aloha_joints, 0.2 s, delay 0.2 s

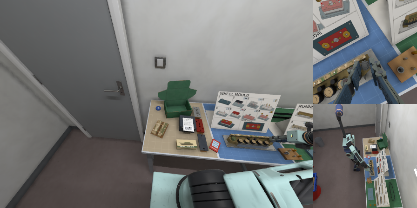R joints 82 63 27 67 -4 38 -54, 386 -610 94, 41 -10 -91, -25 -97 0, 24. Torso joints 410. Base. Head 6 46. Camera 0 143 748, 69 7 -72, 10 -100 0
[1.424, 1.107, 0.465, 1.167, -0.073, 0.671, -0.951, 0.17, 0.410, 0.000, 0.000, 0.000, 0.099, 0.800]

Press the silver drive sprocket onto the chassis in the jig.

[1.421, 1.129, 0.462, 1.158, -0.075, 0.658, -0.956, 0.00, 0.410, 0.000, 0.000, 0.000, 0.099, 0.800]
